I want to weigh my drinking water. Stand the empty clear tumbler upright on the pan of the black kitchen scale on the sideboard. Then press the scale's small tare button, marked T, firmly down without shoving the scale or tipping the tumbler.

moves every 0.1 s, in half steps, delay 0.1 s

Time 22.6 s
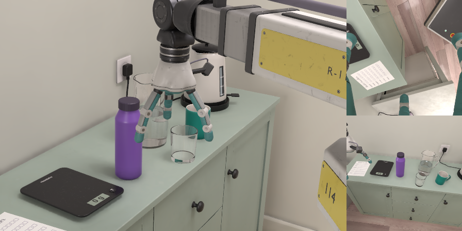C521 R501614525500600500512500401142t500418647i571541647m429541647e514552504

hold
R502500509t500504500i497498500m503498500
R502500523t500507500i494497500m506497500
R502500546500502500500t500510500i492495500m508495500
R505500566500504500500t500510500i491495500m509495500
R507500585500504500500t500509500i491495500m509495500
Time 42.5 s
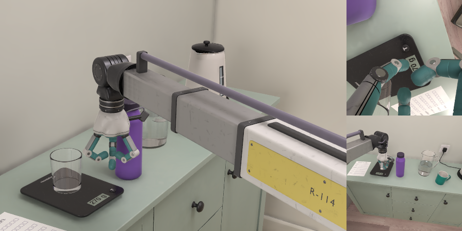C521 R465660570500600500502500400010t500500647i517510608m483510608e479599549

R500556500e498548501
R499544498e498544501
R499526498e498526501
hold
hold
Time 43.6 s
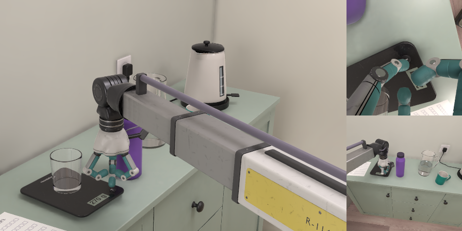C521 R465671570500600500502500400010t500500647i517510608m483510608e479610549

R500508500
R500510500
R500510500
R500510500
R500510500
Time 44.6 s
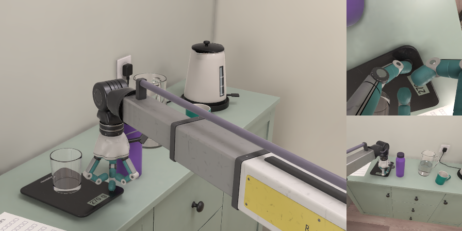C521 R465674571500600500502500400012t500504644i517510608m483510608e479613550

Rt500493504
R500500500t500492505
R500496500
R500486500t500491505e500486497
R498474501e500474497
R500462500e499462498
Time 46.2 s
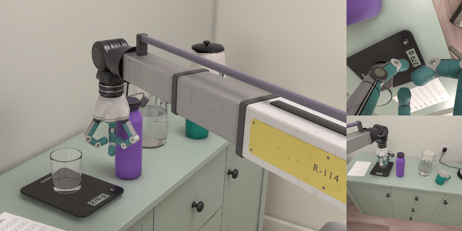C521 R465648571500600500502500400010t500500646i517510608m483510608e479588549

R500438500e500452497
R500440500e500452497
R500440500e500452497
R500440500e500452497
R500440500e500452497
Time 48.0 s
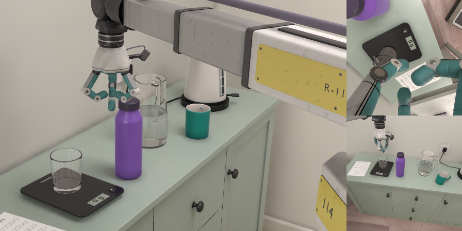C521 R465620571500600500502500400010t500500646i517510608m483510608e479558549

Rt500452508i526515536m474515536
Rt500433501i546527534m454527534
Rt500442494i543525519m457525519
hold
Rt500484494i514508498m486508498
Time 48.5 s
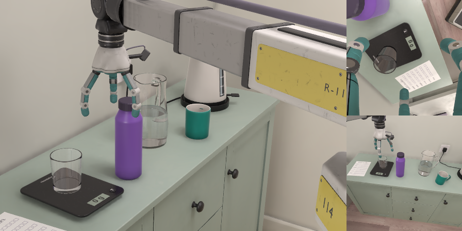C521 R465620571500600500502500400128t500427650i562536649m438536649e479558549

hold
hold
hold
hold
hold
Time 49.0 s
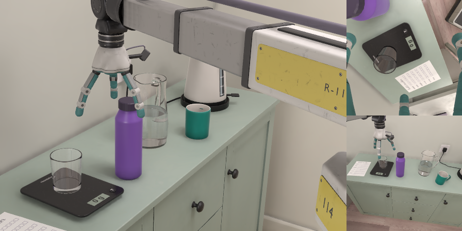C521 R465620571500600500502500400142t500417646i571541647m429541647e479558549

hold
hold
hold
hold
hold
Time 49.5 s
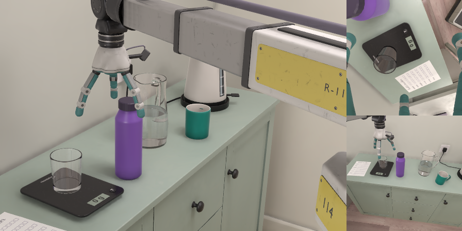C521 R465620571500600500502500400142t500417646i571541647m429541647e479558549

done
